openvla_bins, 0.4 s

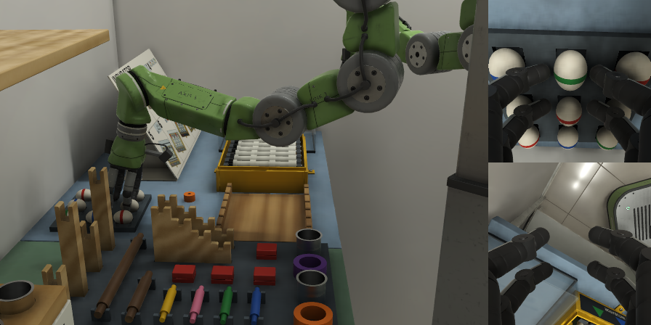R 322 -198 1611, 2 94 34, 51 29 -81, 34, tips 18 -25 147, 18 25 147, -18 25 147, -18 -25 146. L -264 82 1210, -21 91 35, -4 35 -94, 35, tips 19 25 147, 18 -25 147, -18 -25 146, -18 25 146. Base. Camera 1363, -2 -94 -34

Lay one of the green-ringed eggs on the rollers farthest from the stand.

128 128 128 128 128 128 69 128 128 128 128 128 128 128 128 128 128 128 128 128 128 128 128 128 128 49 128 123 128 128 132 128 128 131 128 128 124 128 128 128 128
